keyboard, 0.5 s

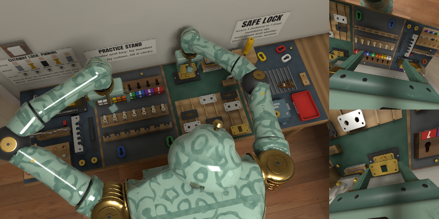R 99 1165 652, 1 100 1, -98 1 -20, 75. L -191 956 399, 1 100 1, -98 1 -20, 110. Base. Camera 1258, 0 93 36, 100 0 0

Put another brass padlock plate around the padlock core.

R> f31 x8
